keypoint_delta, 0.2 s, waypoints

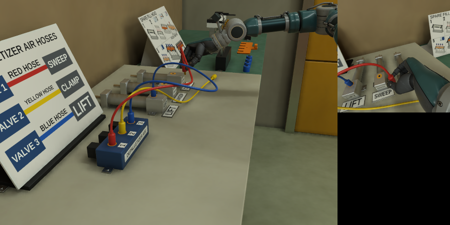R 58 376 1251, -52 71 -47, -68 -2 73, 4, tips 15 34 124, 15 62 126, 7 45 63, -10 43 56, -22 42 51. Base. Camera 1332, 0 41 91, 100 1 0

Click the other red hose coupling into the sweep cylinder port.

R481515510482477490488477484t503519493i503481493m500500500r500500500l501499501 B500500500
